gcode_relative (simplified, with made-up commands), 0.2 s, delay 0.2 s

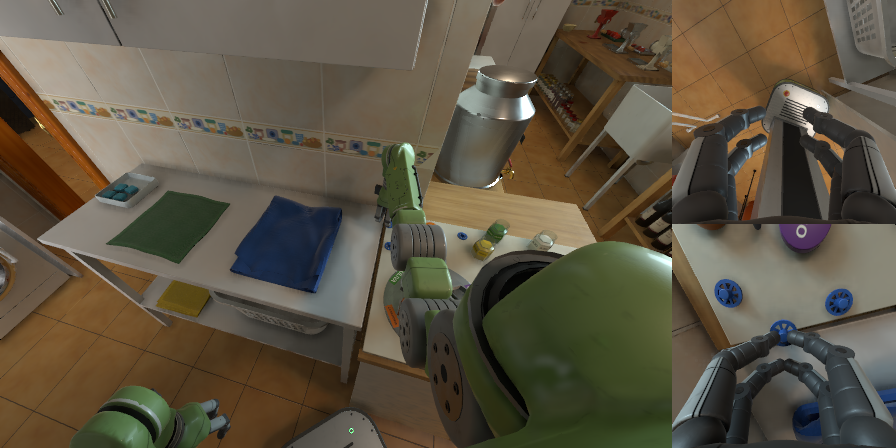R 581 -473 57, 1 0 -100, -57 82 -1, 6, tips 18 -11 146, 18 11 147, -18 6 145, -18 -5 145. L 244 187 54, 0 0 -100, 36 -93 0, 40, tips 18 28 147, 18 -28 146, -18 -28 146, -18 28 147. Base. Camera 105 -38 709, 60 -30 -74, -45 -89 0

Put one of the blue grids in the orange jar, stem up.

T1 G91 G1 X-19.0 Y44.4 Z23.4 A-0.1 B0.0 C0.7 S0.0
T2 G91 G1 X-0.3 Y0.5 Z-0.1 A0.0 B0.0 C0.0 S39.7
